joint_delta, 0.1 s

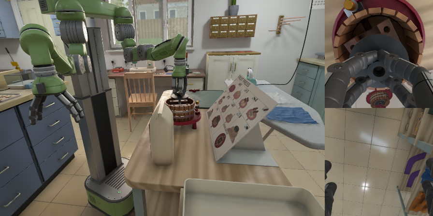R joints 48 3 82 33 108 161 27, 394 -548 215, 0 0 -100, 84 55 0, 126, tips 18 -74 147, 18 74 147, -18 74 147, -18 -74 147. L joints -21 31 54 21 51 -135 -15, 605 -6 182, 0 0 -100, -6 100 0, 0, tips 20 3 146, 18 -6 147, -18 -7 146, -18 7 147. Torso joints 823. Base. Camera 998 -845 462, -48 80 -37, 86 50 -3

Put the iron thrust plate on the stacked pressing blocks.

R500499500500500500500500i500500500m500500500 L500492486512487519488500t498485492i500526486m500522488r500476487 B500500500
